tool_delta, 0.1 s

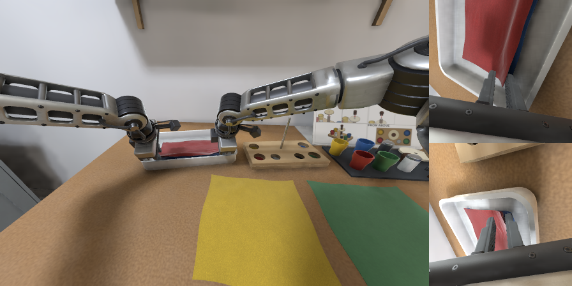R 27 291 435, -6 87 50, 11 50 -86, 18. L -198 292 406, -6 87 49, 12 49 -86, 18. Base. Head -7 31. Camera 325, 0 52 85, 100 0 0

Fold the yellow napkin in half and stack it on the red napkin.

R500500492500500500500 L499500492500500500500 B500500500
